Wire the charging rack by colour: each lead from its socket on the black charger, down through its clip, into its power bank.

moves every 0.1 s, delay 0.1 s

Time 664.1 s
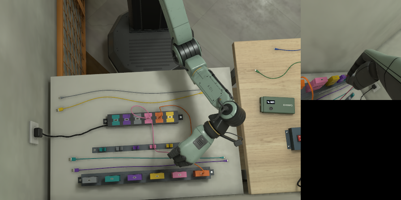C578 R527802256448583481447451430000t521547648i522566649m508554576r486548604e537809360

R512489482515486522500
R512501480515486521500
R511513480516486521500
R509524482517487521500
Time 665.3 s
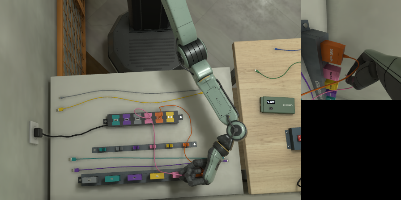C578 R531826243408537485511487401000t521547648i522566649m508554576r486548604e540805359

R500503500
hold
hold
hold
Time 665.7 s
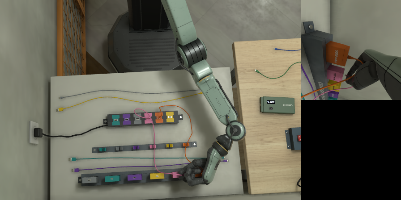C578 R531826243409538485511487401000t521547648i522566649m508554576r486548604e540806359

R499501500503500501500
R498502500505500502500
R498502500504500503500
R499502500504500503500
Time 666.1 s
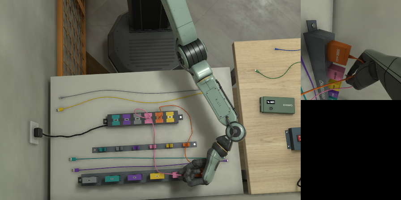C578 R531827243408536487511492401000t521547648i522566649m508554576r486548604e540804358

hold
R500500500
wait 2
R500501500
R500502500
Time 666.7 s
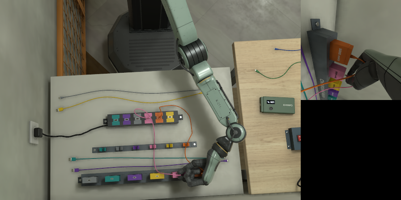C578 R531827243407535488511495401000t521547648i522566649m508554576r486548604e541804357

R500502500
R499502500
R499502500
hold
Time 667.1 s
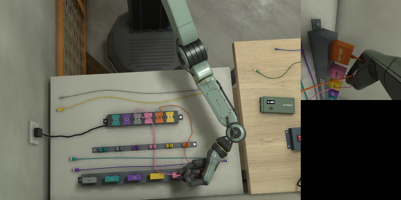C578 R531828243407535488511495401000t520547648i522566649m508554576r486548604e541804357

R500502500
hold
hold
R500503500499499500500
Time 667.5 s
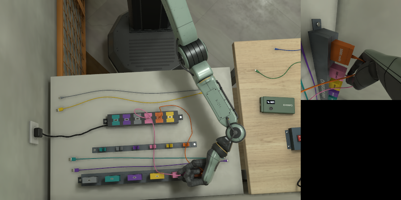C578 R531828243407535488511495401000t520547648i522566649m508554576r486548604e541803357

R500503500498499500500
R500504501497500500500
R500504501497500499500
R499504500
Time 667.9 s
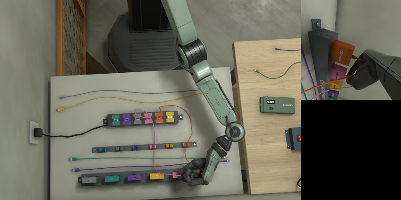C578 R531828243407535486512490401000t520548647i522566649m508554576r486548604e540805358

hold
hold
hold
R500504501497500500500
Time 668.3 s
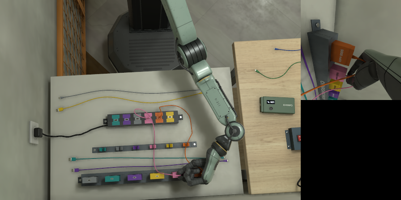C578 R531828243407535485512490401000t519548647i522566649m508554576r486548604e540805359

R500505501493500499500
R499506501492500499500
R498507501493500499500
R499507500
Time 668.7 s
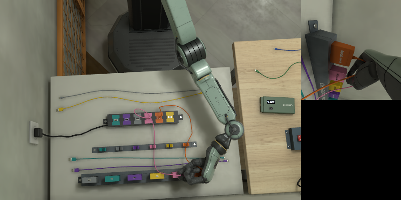C578 R531829244408534481512479403000t518548647i522567649m508554576r486548604e540808361

hold
hold
R499504500500500500500
hold
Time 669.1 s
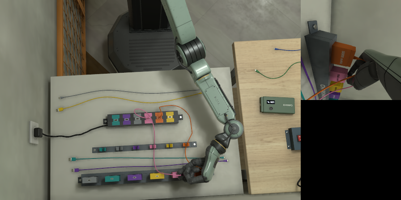C578 R531829243408534481512478403000t518548647i522567649m508554576r486548604e540808361

hold
R499506499499500500500
R499507499498500500500
R498507500497500499500
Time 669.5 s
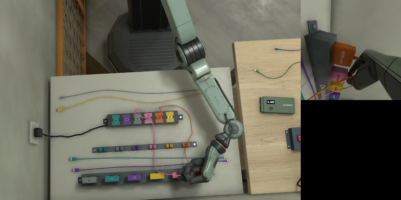C578 R531829243408533480512476404000t517548647i522567649m508554576r486548604e540808361

R498507500497500499500
R498507500
hold
hold
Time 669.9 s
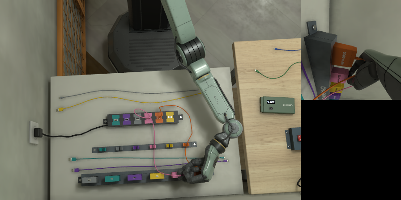C578 R531830243408533479512472405000t517548647i522567649m508554576r486548604e539809361

hold
R498506500500501497500r500501503
R498506500499501494500
R497506500499500494500r500501503
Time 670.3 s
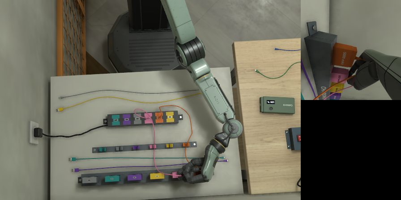C578 R531830243409535479510471405000t516549647i522567649m508554576r486549606e539809361

R497506500500500495500r500500503
R498507500501500501500
R499508500501500508500r500500502
R500508500500500510500
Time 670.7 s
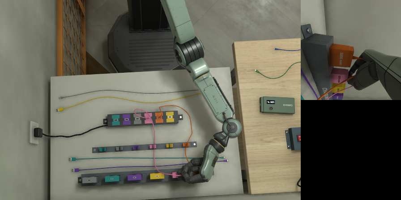C578 R531830243409536479510470405000t516549647i522567649m508554576r486549609e539810362

R499508500500500509500
R498506500500500502500
R498505500501500495500
R497505500501500495500
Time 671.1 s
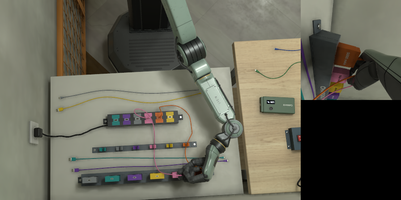C578 R531830243407531478512470405000t516549647i522567649m508554576r486549610e540809362

R498505500501500497500
hold
hold
R498505500t504492502i499505501m500499510r501497484
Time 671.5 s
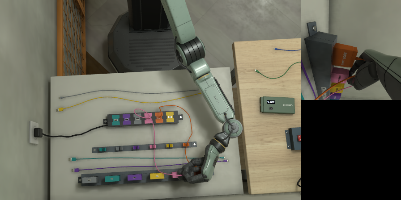C578 R531830243408533479512470405000t516549647i522567649m508554576r486549610e539810362

R498504500t505486502i499509501r501499474
R498503500t505483503i498512501r501500475
R499502500t506483502i499508500
R501502500501500500500t506488502i500502500m499500503r500501494
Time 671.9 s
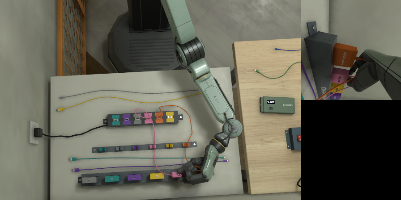C578 R531831243408533479511471405009t519537649i521576650m508553585r487548584e539810362

R505498500502500501500t500500499
R509497501503500501500t498505500
R513495502505500500500m500500502
R518491504507500501500
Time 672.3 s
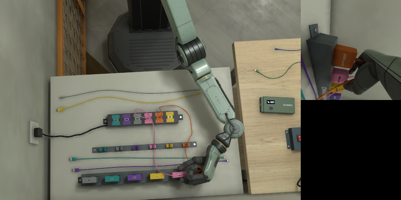C578 R534830244408534481512476404011t520534649i521577650m508553588r487549580e541807361

R521487506509500501500t500502500
R522484509510500501500
R522481510510500501500
R517485508508501501500
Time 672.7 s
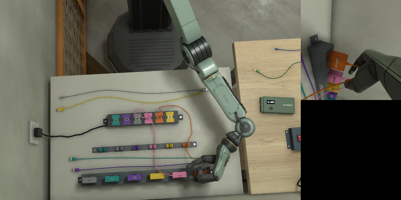C578 R543824247407534484512488401010t520536649i521577650m508553589r487549580e547802360

R512489505505501500500
R505495503
R501498501501500500500
hold
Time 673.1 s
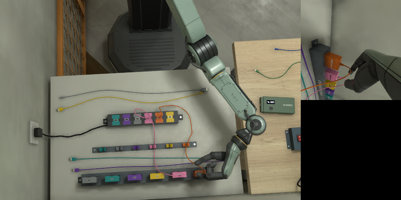C578 R547820249407535487512495401010t520536649i521577650m508553589r487549580e549800359

hold
R500499500
R500494500e500494500
R499486500e500486500
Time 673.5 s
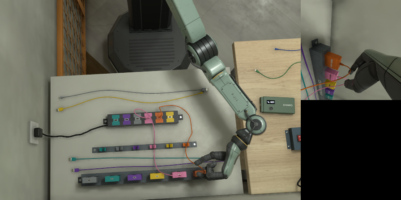C578 R547818249407535487512495401010t520536649i521577650m508553589r487549580e549799359

R499479500e500481500
R500475501e500480500
R500475500e500480500
R500480500e500481500
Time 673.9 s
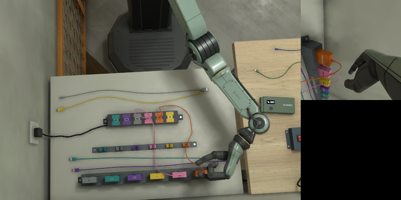C578 R547807249407535487512495401010t520536649i521577650m508553589r487549580e549790359

R500483500e500481500
R500482500e500481500
R500481500e500481500
R500481500e500481500
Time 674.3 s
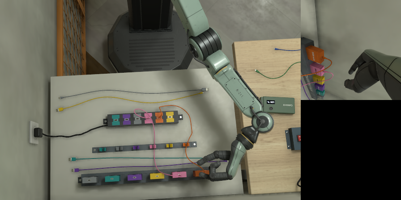C578 R547799249407535487512495401010t520536649i521577650m508553589r487549580e549782359

R500481500e500481500
R499482500e500482500
R499483500e500482500
R500486500e500482500
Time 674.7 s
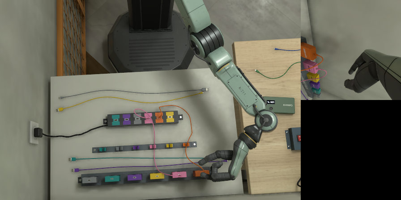C578 R547791249407535487512495401010t520536649i521577650m508553589r487549580e549773359

R500493500e500487501
hold
hold
hold
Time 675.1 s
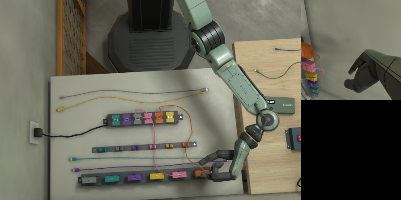C578 R547790249407535487512495401010t520536649i521577650m508553589r487549580e549770359

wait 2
Rt499497500i499504501
Rt499485502i498517502
Rt499468502i498534501
Rt500459499i499539498
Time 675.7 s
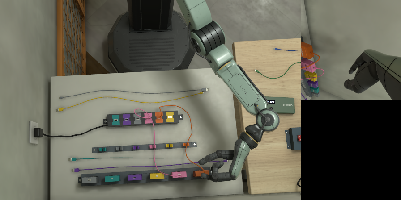C578 R547790249407535487512495401023t519528650i520587652m508553589r487549580e549770359

Rt501465496i501531496
Ri501516496
hold
hold
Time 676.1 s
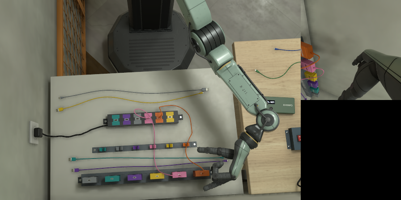C578 R547790249407535487512495401080t520488648i520623649m508553589r487549580e549770359

hold
hold
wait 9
R499501500502499498500t500504501i500501499
R498502500505497497500t500509502i500498500
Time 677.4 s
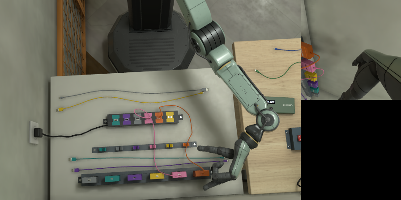C578 R547790249407535487512496401080t520487647i520620650m508553589r487549580e549770359

R496504500509494495500t500512501i500495499
R496505499512491492500t500513501i500494499
R495505500513489491500t500511500
R494505501514488490500t499510500i499494499
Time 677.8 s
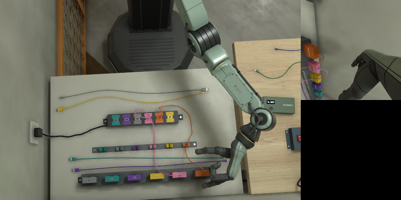C578 R546793249413546483523509403062t520501649i520611650m508553589r487549580e544775360

R494506502514487490500t500509498i499492500
R493504502512487491500t500510492i500490496
R493505503511486491500t501511486i500489490
R492505504511486490500t502511482i502490485
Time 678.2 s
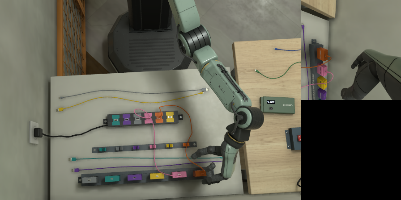C578 R544796249424561477544522413043t520514645i520600648m508553589r487549580e536780360

R490506504511486490500t502506487i502491484
R490507505511485490500t501506493i502491490
R490506506510485489500t501507498i502491496
R489506506509485489500t500510499i501490499
